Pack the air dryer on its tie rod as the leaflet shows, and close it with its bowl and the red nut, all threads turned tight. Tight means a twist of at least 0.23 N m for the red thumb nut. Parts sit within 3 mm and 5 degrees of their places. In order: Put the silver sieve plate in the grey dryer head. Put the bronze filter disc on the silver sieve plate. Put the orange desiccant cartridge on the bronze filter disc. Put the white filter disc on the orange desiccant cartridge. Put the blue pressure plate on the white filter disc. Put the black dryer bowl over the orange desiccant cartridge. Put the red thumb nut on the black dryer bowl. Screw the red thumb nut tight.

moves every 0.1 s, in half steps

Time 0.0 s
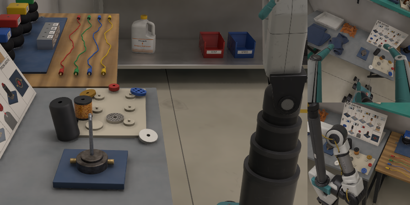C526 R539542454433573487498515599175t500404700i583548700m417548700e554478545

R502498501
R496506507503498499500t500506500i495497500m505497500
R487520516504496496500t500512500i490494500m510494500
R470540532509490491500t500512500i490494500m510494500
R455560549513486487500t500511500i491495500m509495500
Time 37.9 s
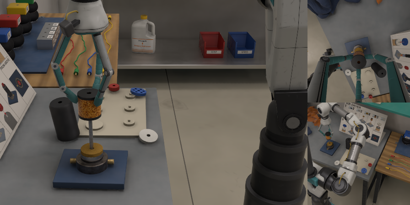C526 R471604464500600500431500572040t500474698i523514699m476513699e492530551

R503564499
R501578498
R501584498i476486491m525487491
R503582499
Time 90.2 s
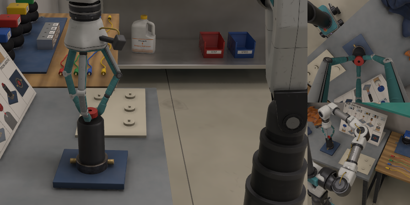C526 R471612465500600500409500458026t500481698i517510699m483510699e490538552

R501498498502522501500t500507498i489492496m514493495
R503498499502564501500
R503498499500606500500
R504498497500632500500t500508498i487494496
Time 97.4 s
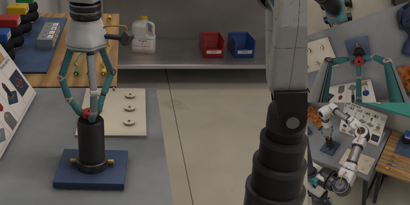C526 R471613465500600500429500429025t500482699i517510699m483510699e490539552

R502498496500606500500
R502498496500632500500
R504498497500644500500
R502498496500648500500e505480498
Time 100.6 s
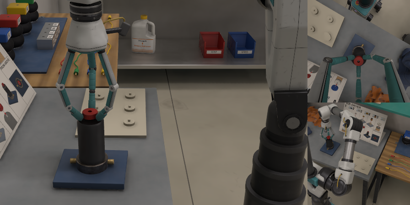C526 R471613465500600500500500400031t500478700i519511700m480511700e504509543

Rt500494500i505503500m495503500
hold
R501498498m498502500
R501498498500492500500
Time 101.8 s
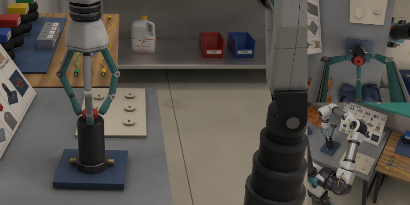C526 R471613465500600500595500469042t500472700i523514700m476514700e498518547

R501498498499342502500
R503500499499342502500
R500498500499342502500
R503498499502342501500
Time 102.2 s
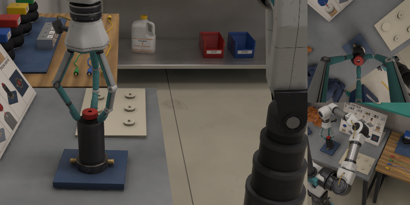C526 R471613465500600500587500549042t500472700i523514700m476514700e495524550

R501498498502344501500e489528504
R501498498502344501500
R503500499500342500500
R503500499500342500500
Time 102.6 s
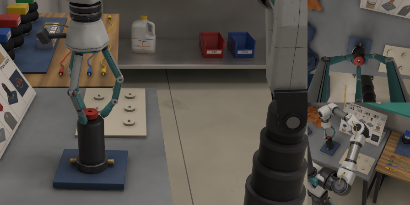C526 R471613465500600500524500597042t500472700i523514700m476514700e493528550

R503498499500342500500
R503498499500342500500
R501498498500342500500
R501498498500342500500
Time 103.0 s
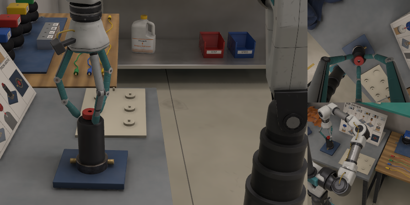C526 R471613465500600500445500584042t500472700i523514700m476514700e492532551

R501498498500342500500e494524504
R503498499500342500500
R503498499500342500500
R503498499500342500500
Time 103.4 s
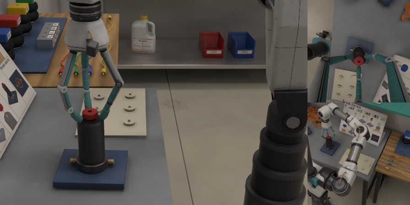C526 R471613465500600500401500516042t500472700i523514700m476514700e491536552

R503500499500342500500
R501498498500346500500t500503500i498498500m503498500
R502498496500364500500t500509500i493496500m508495500
R502498496502390501500t500502499i498499499m502499499
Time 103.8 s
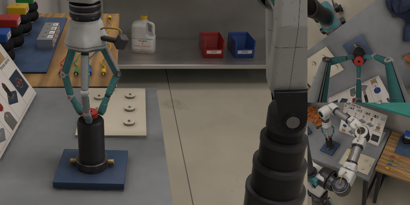C526 R471613465500600500418500443031t500478700i519511700m481511700e490539552

R504500497502428501500t500506498i492495498m508495497
Rt500512496i485491495m516491494
R503498499500484500500t500518495i478487492m523487492
hold
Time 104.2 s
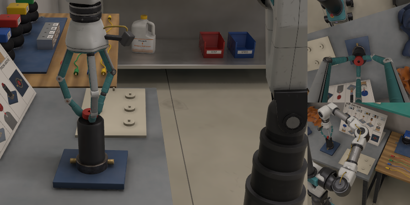C526 R471613465500600500434500425026t500481698i517510699m482509699e490540552

hold
hold
R503498499500544500500e502490501
R503498499500590500500
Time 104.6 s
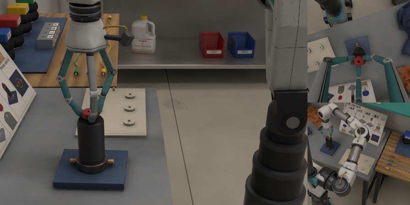C526 R471613465500600500428500431026t500481698i517510699m483510699e490540552

R503498499500630500500
R503498499500646500500t500509498i486492496m515491495
R503498499500652500500
R503498499500654500500i485492495
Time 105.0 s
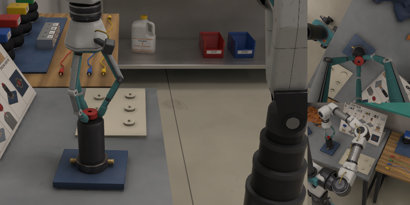C526 R471613465500600500400500498027t500481699i518510699m483510699e490537552

R501498498500656500500
R502498496500656500500e506478496
R501498498500656500500
R501498498502656501500
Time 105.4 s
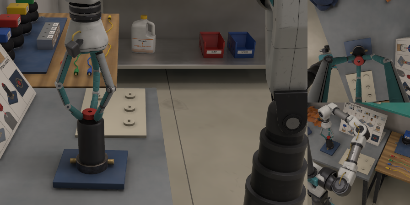C526 R471613465500600500430500571027t500480699i518510699m483510699e491534551

R503498499500656500500
R503498499500656500500t500510497i484493495
R503498499500656500500
R503498499500658500500e509474496
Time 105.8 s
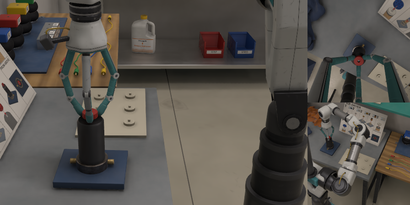C526 R471613465500600500503500600027t500480699i518510699m483509699e492531551

R503498499500658500500
R503498499502656501500
R503498499500656500500
R503498499500656500500
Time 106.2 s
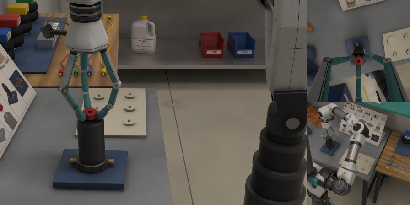C526 R471613465500600500575500566027t500480699i517510699m483509699e494526550

R503498499500656500500t500511497i483493495m516492495e513468487
R503498499500656500500
R503498499500656500500
R504498497500656500500t500510497i485494495m515492495
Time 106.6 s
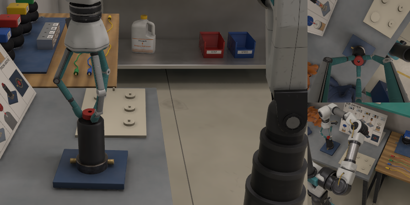C526 R471613465500600500600500491026t500480699i517510699m483509699e496521549

R503498499500656500500
R503498499500648500500t500511497i484493495m516492495
R503498499500612500500i485494495m515492495
hold
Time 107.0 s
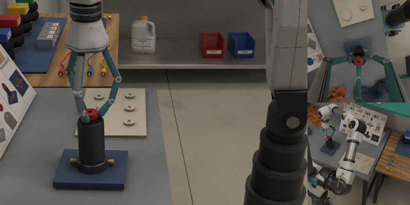C526 R471613465500600500569500428027t500480699i517510699m483510699e499516547

Rt500510497
Rt500511497i484493494m516491494
R503498499500504500500t500510497i485493495m515492495
hold
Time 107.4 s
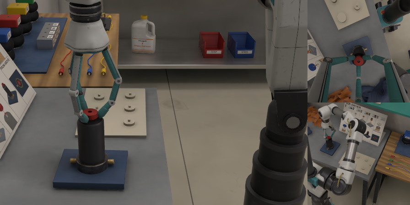C526 R471613465500600500563500422027t500480699i516510699m482509699e499515546

hold
Rt500508498i489495496m512494496
Rt500503499i496498499m504498499
Rt500499500i501500500m499500500
Rt500499500i501501500m499501500
Rt500498500i501501500m499501500
Rt500498500i502501500m499501500
Rt500497500i502501500m498501500
Rt500499500i503501500m498502500
Rt500499500
Rt500499500i502501500
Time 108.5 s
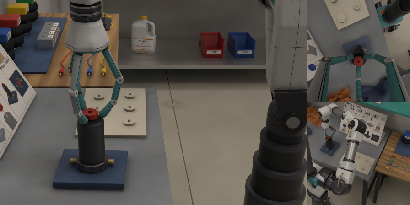C526 R471613465500600500563500422037t500476699i521513699m478512700e499515546

R502498496500492500500t500497501i502501500m498501500
R502500496500454500500i502501500
R501500498500410500500e488522505
R501500498500372500500
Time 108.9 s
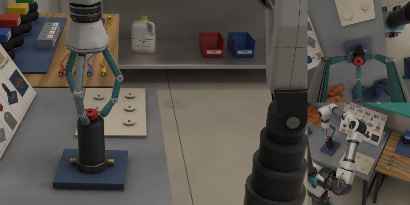C526 R471613465500600500581500441041t500473700i523514699m476513700e498517547

R503498499500354500500
R503498499500346500500
R503496499500342500500
R501498498499342502500
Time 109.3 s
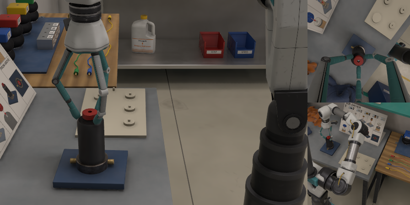C526 R471613465501600500599499516041t500473700i523514699m476513700e496522549

R501498498499342502500
R501498498499342502500
R503498499502344501500t500504500i498499500m503499500e489528504
R503498499502364501500t500509500i493496500m508496500
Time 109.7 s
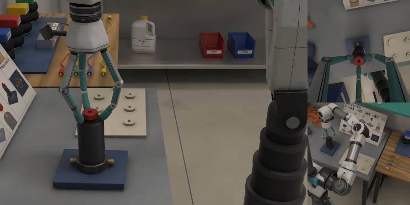C526 R471613465500600500555500583038t500475700i522513699m478513700e493527550

R503498499502390501500t500503500i498499500m502499500
R503500499500428500500t500506498i493495498m508496498
Rt500511496i487492495m513492495
Rt500518494i478487492m522487492
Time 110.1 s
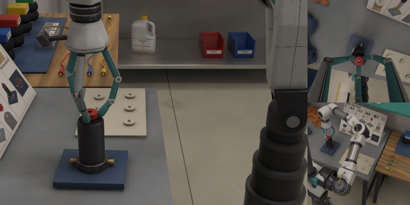C526 R471613465500600500519500598026t500480699i517511698m483509699e493529550

R503498499500494500500i480488493
Rm520490492
Ri482488493m520490493
R503498499500504500500t500519494i478485491m524488491
R503498499500522500500t500524492i473482489m529485488
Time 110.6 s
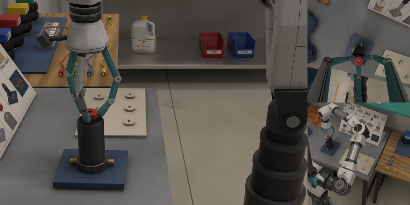C526 R471613465500600500518500598025t500481699i516510698m484509699e493529551

R503498499500544500500t500524491i472482487m530484487
R503498499500562500500t500524491
R501498498500572500500i470483487m528483487
R501498498500576500500
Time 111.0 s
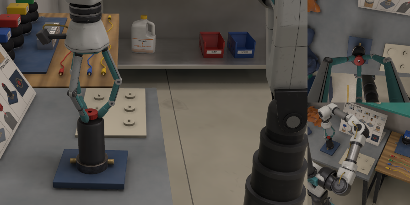C526 R471613465500600500538500592025t500481698i518509699m485510699e493528550

R501498498500576500500
R503498499500576500500i469484487m527481487
R502498501500576500500
R502498501500576500500e508480493
